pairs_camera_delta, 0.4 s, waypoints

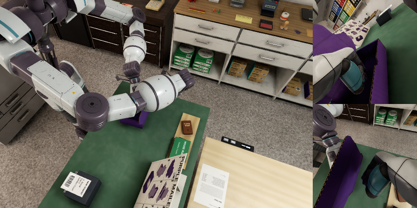R 8 3 1122, -59 72 35, 21 -28 94, 0, tips 30 54 100, 26 59 153, 8 54 93. L -105 33 1236, 17 72 68, -20 -65 74, 0, tips 30 -54 100, 26 -60 154, 8 -54 93. Base. Camera 1879, 3 -59 -81

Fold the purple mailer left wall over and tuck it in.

R: position x=-20 y=+58 z=-42 rotation rx=+1.7 ry=+9.9 rz=+13.9 thumb thumb_x=+0 thumb_y=+1 thumb_z=+0 index index_x=+0 index_y=+1 index_z=+0 middle middle_x=+0 middle_y=+0 middle_z=+0 | L: position x=-1 y=+2 z=+6 rotation rx=+0.7 ry=-0.7 rz=+0.0 thumb thumb_x=+1 thumb_y=-1 thumb_z=+0 index index_x=+1 index_y=+3 index_z=-1 middle middle_x=+0 middle_y=+0 middle_z=+1 | base forward=+0 left=+0 turn_left=+0.0
